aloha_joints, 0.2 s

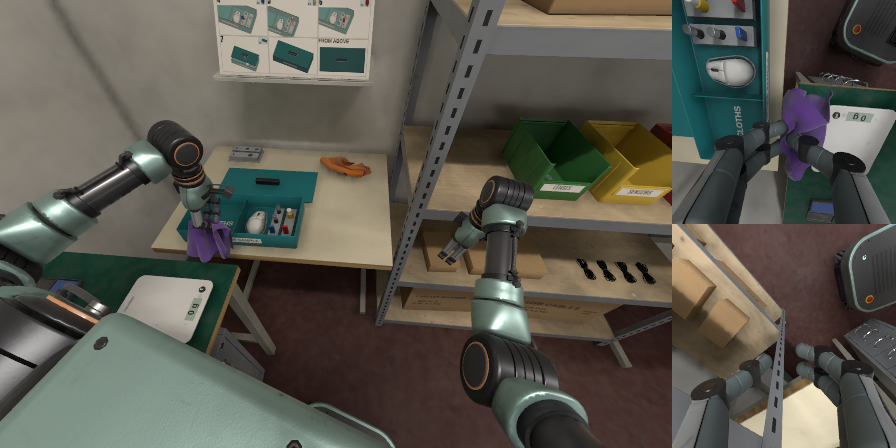R joints 38 -12 70 -3 -103 -153, 616 -107 894, 8 13 -99, -93 36 -2, 26, tips 0 -22 145, 12 21 147, -12 21 146. L joints 1 70 110 64 -99 36, 415 496 974, 1 13 -99, -95 -30 -5, 0, tips 0 11 144, 12 -5 146, -12 -4 146. Torso joints 733. Base. Head 22 50. Camera 126 30 1490, 59 24 -77, 37 -93 0
[0.019, 1.228, 1.919, 1.124, -1.728, 0.625, 0.00, 0.000, 0.011, 0.144, 0.012, -0.005, 0.146, -0.012, -0.004, 0.146, 0.670, -0.217, 1.215, -0.050, -1.800, -2.662, 0.20, 0.000, -0.022, 0.145, 0.012, 0.021, 0.147, -0.012, 0.021, 0.146, 0.733, 0.000, 0.000, 0.000, 0.383, 0.872]

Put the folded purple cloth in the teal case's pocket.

[0.022, 1.253, 1.742, 1.164, -1.746, 0.458, 0.00, 0.000, -0.002, 0.138, 0.012, 0.006, 0.140, -0.012, 0.007, 0.141, 0.668, -0.217, 1.219, -0.051, -1.802, -2.662, 0.21, 0.000, -0.022, 0.145, 0.012, 0.022, 0.147, -0.012, 0.021, 0.147, 0.733, 0.000, 0.000, 0.000, 0.383, 0.872]
